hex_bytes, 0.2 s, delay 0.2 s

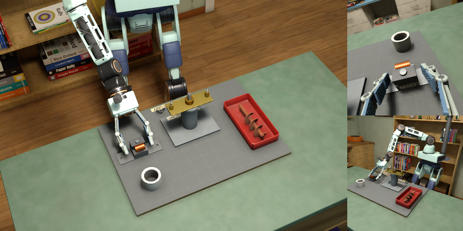R -167 1341 996, 34 57 -75, -91 0 -41, 80. Base. Camera 1388, -2 77 64, 100 3 0

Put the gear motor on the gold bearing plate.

7FD8008038008008006B5800800800
